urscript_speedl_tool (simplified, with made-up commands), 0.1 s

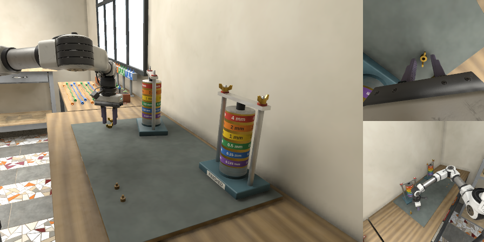R -298 362 1076, 0 100 0, -98 0 18, 36. Base. Camera 1264, 2 30 95, 100 -5 0

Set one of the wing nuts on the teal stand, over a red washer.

speedl(in_tool([-0.001, 0.001, 0.033, 0.00, 0.00, 0.00]), a=5)
rq_move(171)
set_base([0.000, 0.000, 0.00])
